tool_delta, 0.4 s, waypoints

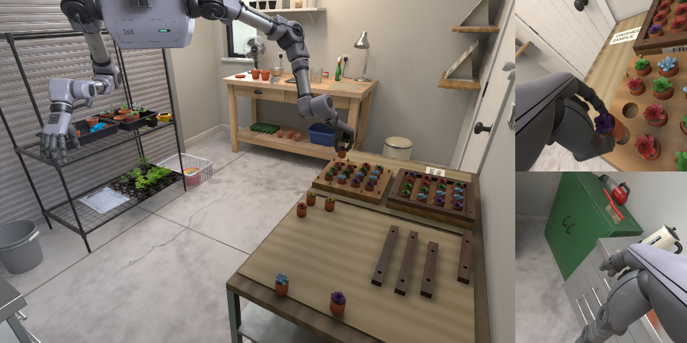R -659 408 941, 0 100 0, 5 0 -100, 96, tips 15 -12 123, 26 105 124, 5 106 125, -16 106 122, -40 102 103. L 348 512 1167, 0 100 0, -95 0 -31, 16, tips 15 -25 124, 22 -67 125, 5 -45 63, -12 -43 56, -28 -40 51. Base. Camera 622, -1 46 89, 100 2 0

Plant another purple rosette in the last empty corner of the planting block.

R499500499500500500500 L494493501501500501485t502489497i499510498m500501501r500500500l500500500 B500500500
